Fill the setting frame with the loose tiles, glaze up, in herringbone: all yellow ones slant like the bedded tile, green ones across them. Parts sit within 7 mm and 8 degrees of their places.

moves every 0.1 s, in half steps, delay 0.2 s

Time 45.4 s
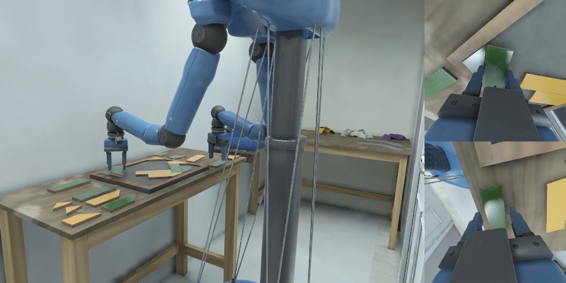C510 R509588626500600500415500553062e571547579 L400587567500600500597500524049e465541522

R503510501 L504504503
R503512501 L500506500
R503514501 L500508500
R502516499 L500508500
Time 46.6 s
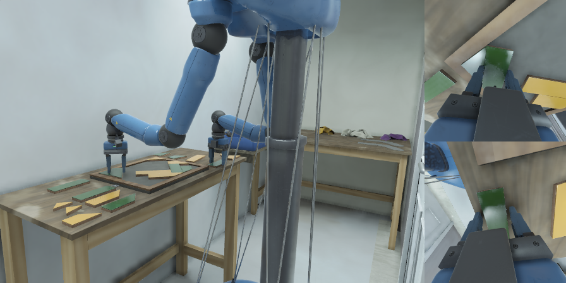C510 R509594626500600500415500553055e572547578 L399590567500600500597500524050e465541522

hold
R500496500 L500498500
R500488500 L502492499
R499478498 L499486494500502500489
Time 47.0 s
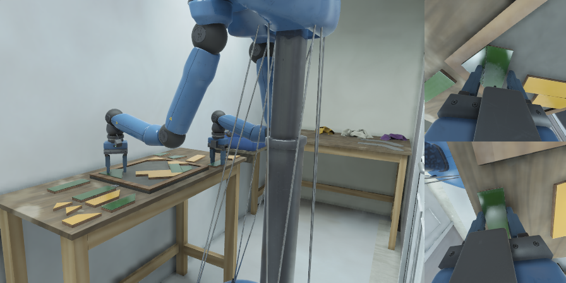C510 R509594627500600500415500553049e572547578 L399590567500600500597500524057e465541522

R496468495500504500500 L497482484500504500500
R482464486500514500500 L491478469500508500500
R462466472500526500500 L488480448500514500500
R439474457500542500500 L483486433500518500500
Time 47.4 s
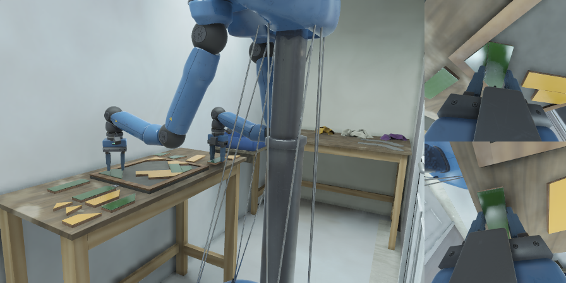C510 R508588625500600500418500557049e571547580 L399586564500600500598500520046e465541521

R417484440500558500500 L479492421500522500500
R405492429500568500500 L478496415500524500500
R399498425498572501500 L478500415500522500500
R397500426498574501500 L478500415498522501500
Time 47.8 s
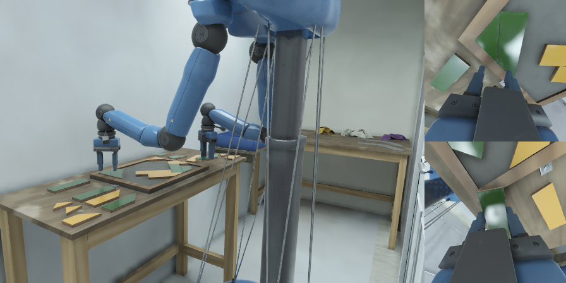C510 R491584613500600501447499585049e563549589 L394584547500600501600500504046e465543514

R393498423498576501500 L479500412498524501500
R392498421498576501500 L479500412500524500500
R392498421498576501500 L477500413500524500500
R392498421500576500500 L477498413498524501500
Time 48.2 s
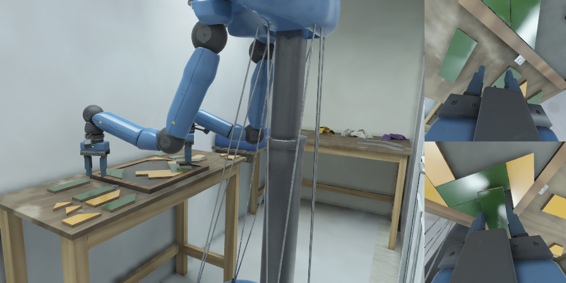C510 R471584598500600501495499600049e549550592 L390584530499600501599501489046e465544510

R392498421501578502500 L477498413498524501500
R392500421499578503500 L479500412500524500500
R392500421499576503500 L479502412500524500500
R394500425498576501500 L480504414498522501500
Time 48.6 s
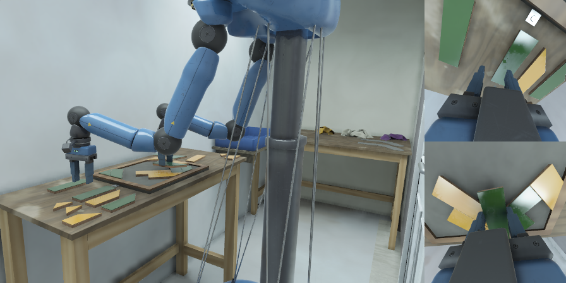C510 R447584581501600501551499586049e527546590 L385584511499600501596501471046e463543504

R398504428498574501500 L479506417498522501500
R408506436501564502500 L482510427500520500500
R428508448501552502500 L485512443500516500500
R451508464499536503500 L490512461498512501500
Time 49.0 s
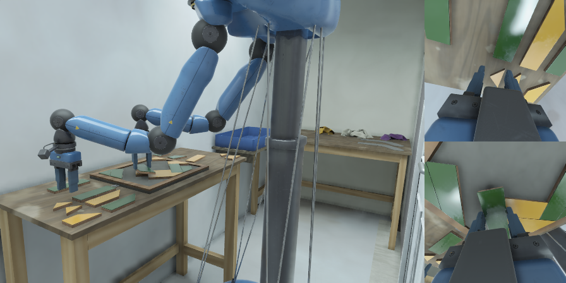C510 R425585565501600500589499546049e504535582 L380585492500600501589501455046e459542498

R473506482498520501500 L496508478
R488504495498508501500 L501504493
L502500499
hold
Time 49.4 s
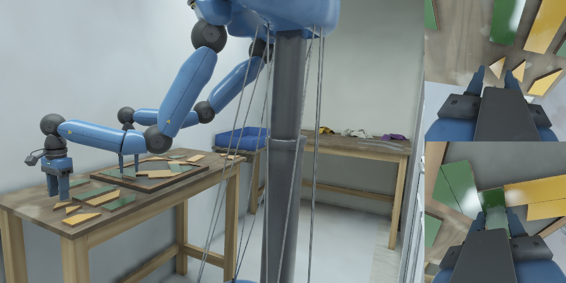C510 R415587558501600500597499524049e492524577 L378588484500600501586501448046e457540495

hold
hold
R500498500500502500500 L500502500
R501500502 L500506500500502500500
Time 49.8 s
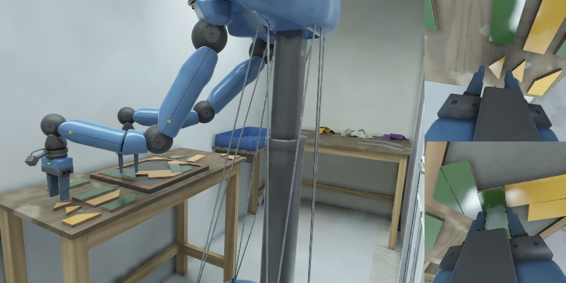C510 R415587558500600500597500524049e492524577 L378588484500600500586501448046e457540495

R501502502 L501508502
R500506500 L501510502
R500508500 L503514501
R502508499 L502514499
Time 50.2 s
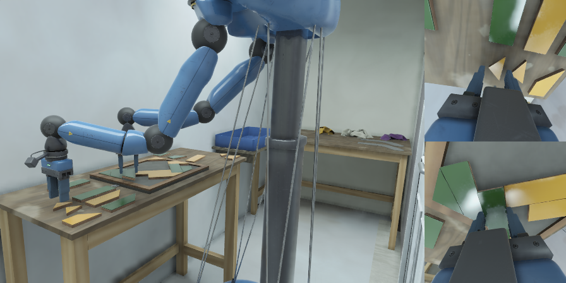C510 R415588558500600500597500523049e492524577 L378590485500600500585500448046e457540495

R502506499 L500514500
R502506499 L500512500
L500510500
R502500499 L502506499
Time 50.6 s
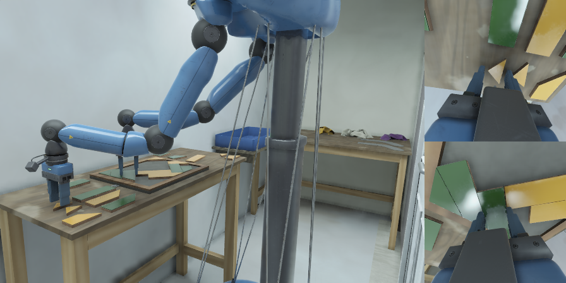C510 R415590558500600500597500523049e492524577 L378593485500600500585500448046e457541495

hold
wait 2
L501500502
hold
L501500502
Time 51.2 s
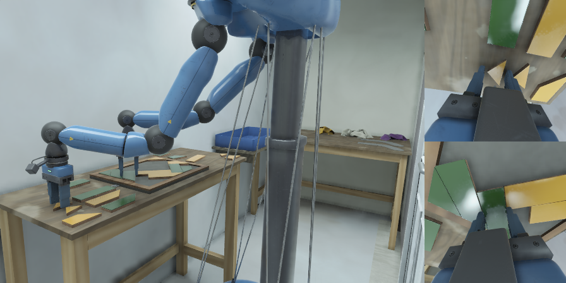C510 R415590558500600500597500523049e492524577 L378594485500600500585501448046e458541495

hold
L503498501
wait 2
R503498501500502500510 L500500500500500500477
R503498501500502500508
R500498500500500500500
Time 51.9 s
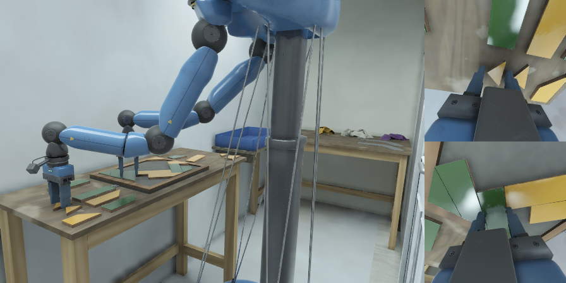C510 R415590558500600500597500523049e492524577 L379594485500600500585500448046e458541495

hold
hold
hold
L500498500
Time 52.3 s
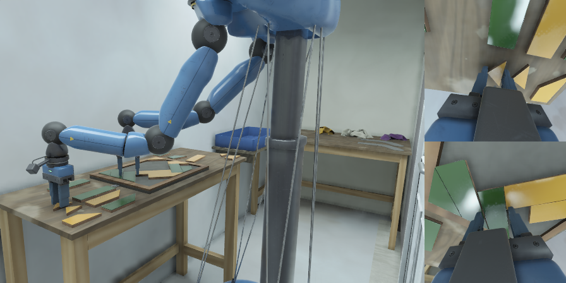C510 R415590558500600500597500523057e492524577 L379594485500600500585501448033e458541495

R501496502 L500492500
R504490503500498500505 L501482502
R511484513500490500500 L504472505
R520480528500478500500 L511466508
R536478551500460500500 L527466523
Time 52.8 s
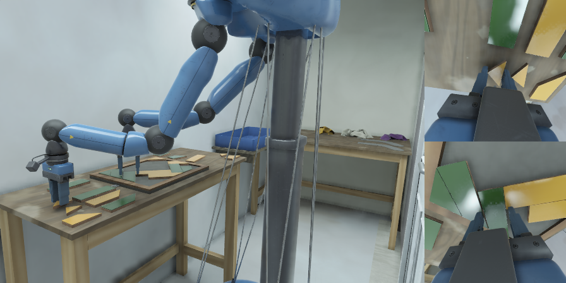C510 R416589558500600500597500524057e493525577 L379592485500600500585501448033e458541495

R551482573500442500500 L544468541
R564488594500426500500 L565478560
R573494607500416500500 L581490574
R577498612500414500500 L590496583
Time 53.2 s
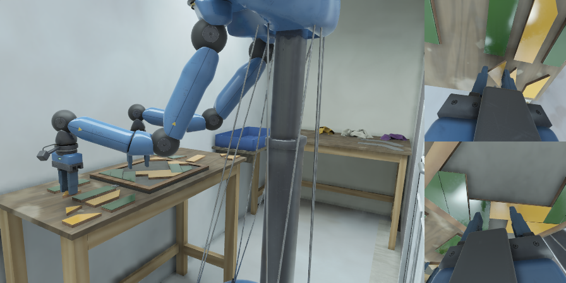C510 R424584571500600500582500557062e501533583 L386585491499600500585501448033e462543497

R578500609502412499500 L593498586
R578500609502412499500 L595502585
R576500610502412499500 L595502585
R573502609502414499500 L592500584
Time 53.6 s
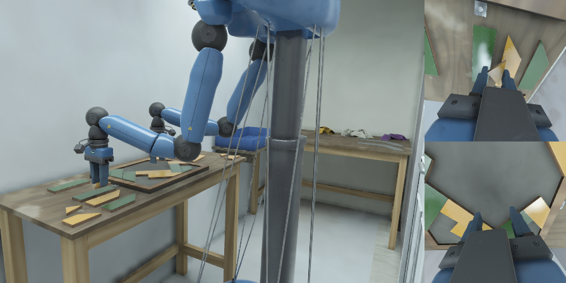C510 R441584595499600500530500595062e517542592 L406584510499600500585501448033e480548501

R573502607502416499500 L591500582
R573502607502416499500 L590502583
R573502607502416499500 L590502583
R572506605502416499500 L589506581
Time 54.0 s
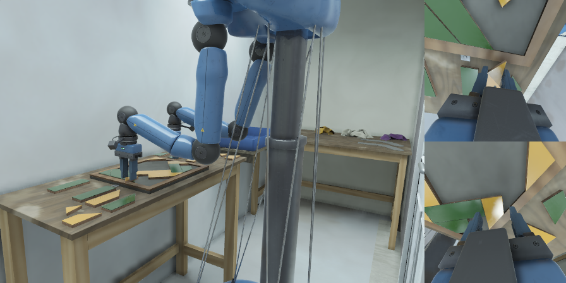C510 R460584622499600500459500591062e533547598 L429584530499600500585501448033e499550499

R570510602502420499500 L586510580
R557512585502432499500 L573510567
R546516567502448499500 L557510552
R527514542502466499500 L535510534
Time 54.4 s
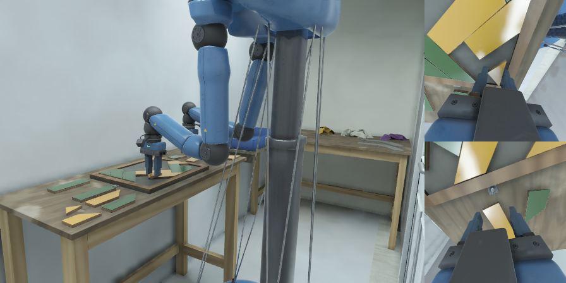C510 R473585641499600500418500558062e539548601 L445585545499600500585501448033e503549495

R512508521502484499500 L515508517
R504504509502494499500 L505506506
L501502502
hold
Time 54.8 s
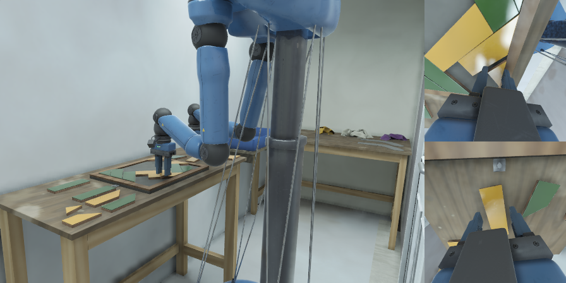C510 R478588649500600500408500538062e540548602 L452587551500600500585501448033e503549493

hold
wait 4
R500502500 L499500498
R500504500 L499502498
R502508499 L500506500
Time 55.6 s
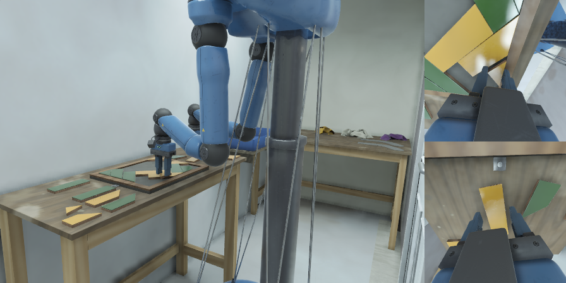C510 R478588649500600500408500538062e541548602 L452587551500600500585501448033e503549493

R502512499 L500506500
R499514498 L502508499
R499514498 L502510499
R500514500 L503508501
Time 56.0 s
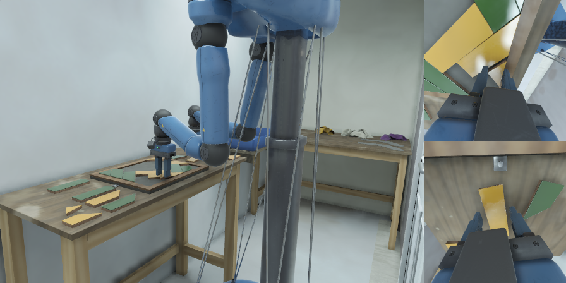C510 R479590649500600500408500538062e541548602 L452588551500600500585501448033e503549493

R500514500 L504506503
R500510500 L504502503
R500506500500500500477 L505500502500500500510
L504500503500500500508
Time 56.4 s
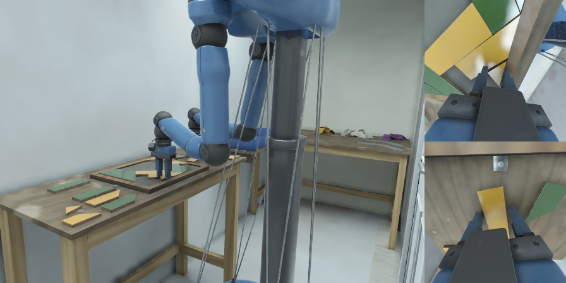C510 R478593648500600500408500538062e541548601 L452590551500600500585501448033e504549493

hold
hold
hold
hold
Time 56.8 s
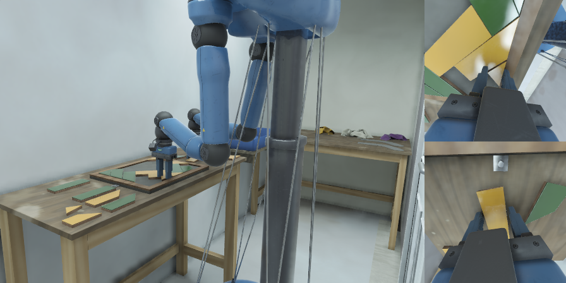C510 R478594649500600500408500538050e541549601 L453590552500600500585501448043e504549492

R500498500
R500492500 L500494500
R500482500 L499488498500500500521
R498472496 L494484492
R493466490500504500500 L488480484
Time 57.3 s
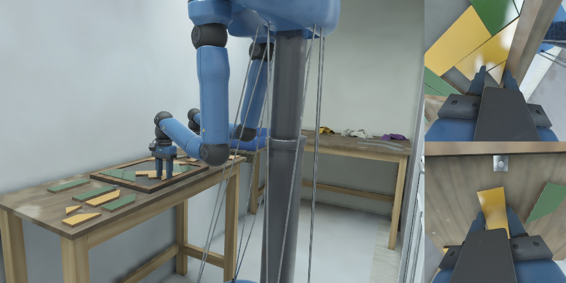C510 R478594649500600500408500538049e541549601 L453590552500600500585501448041e504549493

R480464477500510500500 L477478471
R465466459500516500500 L467482460
R448478439500522500500 L459488449
R434490425500530500500 L452494443
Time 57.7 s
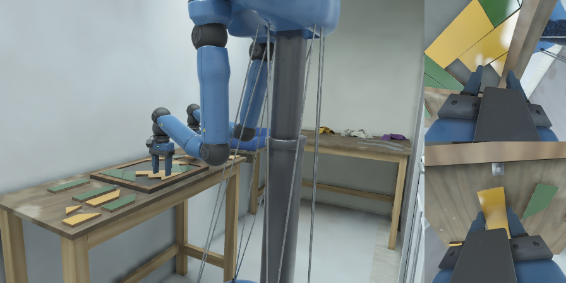C510 R476587646500600500409500542049e540548602 L450586548500600500585501448061e504549493

R426496418500534500500 L451498441
R424498413498534501500 L450500440
R423498411498534501500 L450500440
R423498411498534501500 L451500441
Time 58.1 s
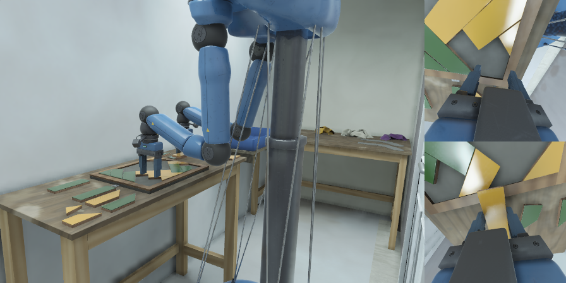C510 R463584631500600501420500560049e533547600 L440584536500600501585501448062e505549495

R421498412500536500500 L451500441
R423500411500536500500 L450500440
R423500411498534501500 L450500440
R424500413498534501500 L450502440
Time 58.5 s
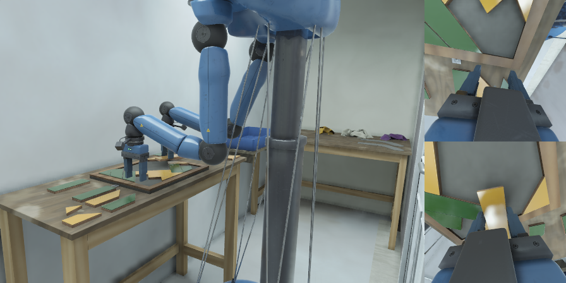C510 R443584609501600501442500581049e518543596 L428584522500600501585500448062e500550499

R426502416501534502500 L452506443
R430506421501532502500 L457510448
R441508435498526501500 L464512458
R457508452498520501500 L473512467
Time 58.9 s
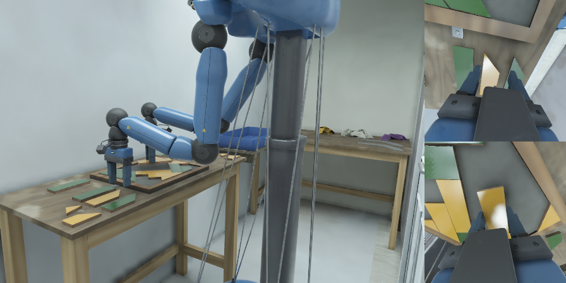C510 R427585589500600501464499593049e504535590 L417585509500600501585500448062e492550501

R475506472500512500500 L486510480500502500500
R489504487 L494506492
hold
hold
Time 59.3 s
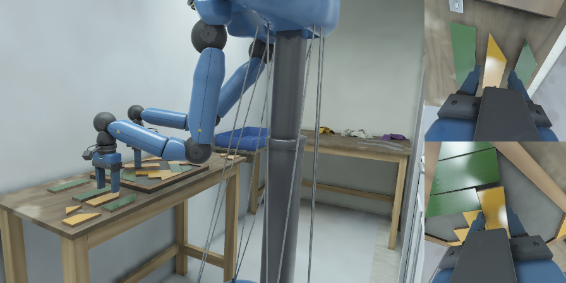C510 R419587580500600500476500597049e498531587 L412588503500600501585500447062e489549500

hold
R500500500500502500500
L500500500
R500498500500500500500
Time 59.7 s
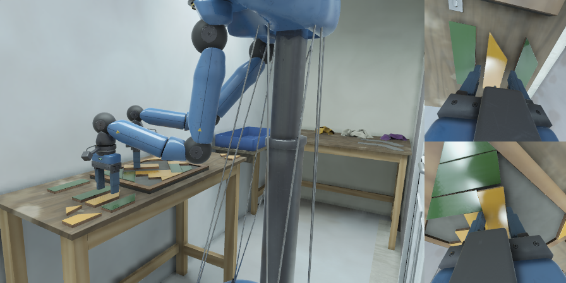C510 R418587580500600500477500597049e498530587 L411588502500600501585500447062e489549500

hold
R503500501500498500500 L500502500
R503502501 L500504500
R500504500 L502508499
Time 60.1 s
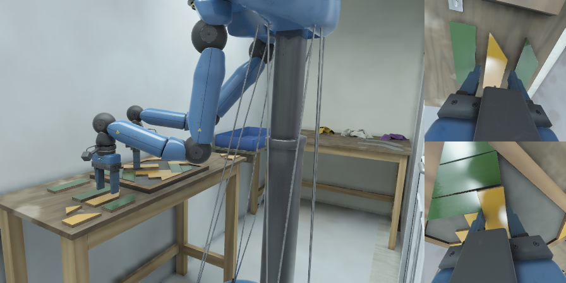C510 R418587580500600500477500597049e498530587 L411588502500600501585500447062e489549500

R500506500 L502512499
R500508500 L500514500
R500508500 L500514500
R499506498 L500514500
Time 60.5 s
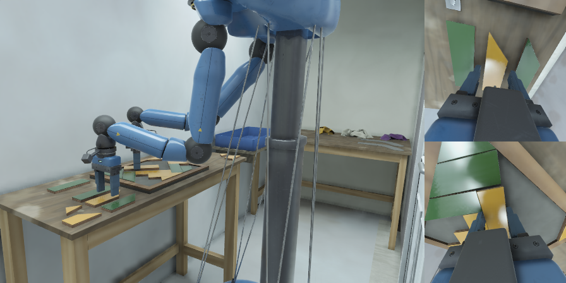C510 R418589580500600500476500597049e498531587 L411590502500600501585500447062e489549500

R500504496 L502512499
R500502496 L502510499
R498500496500500500510 L500506500500500500477
R499498498500500500508
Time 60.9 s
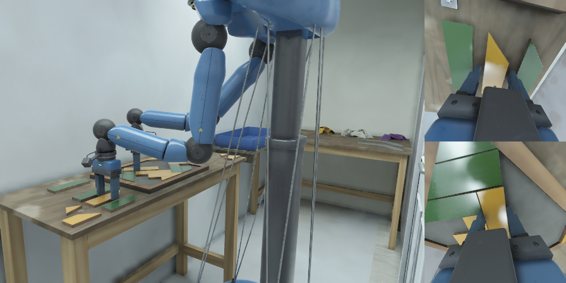C510 R418590580500600500476500597049e498530587 L411594502500600501585500447062e490550500

hold
R500498500
hold
hold
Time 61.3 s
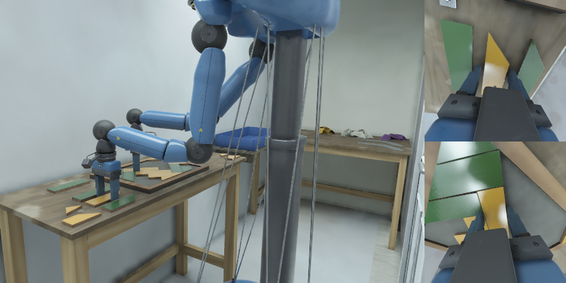C510 R418590579500600500476500597057e497530587 L411594502500600501585500447062e490549500

hold
hold
hold
R500496500 L500492500
